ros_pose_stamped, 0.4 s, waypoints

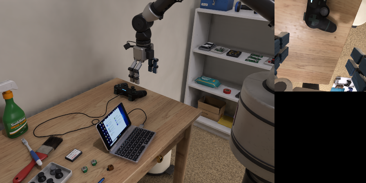R 592 61 887, 0 -7 -100, -2 -100 7, 120. Camera -28 873 1362, 55 -68 -48, -77 -64 1
pose: {position: {x: 0.5916, y: 0.0614, z: 0.8875}, orientation: {x: 0.999, y: -0.008, z: -0.002, w: 0.034}}
gripper: {position: 0.1200}

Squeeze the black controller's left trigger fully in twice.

finished: true
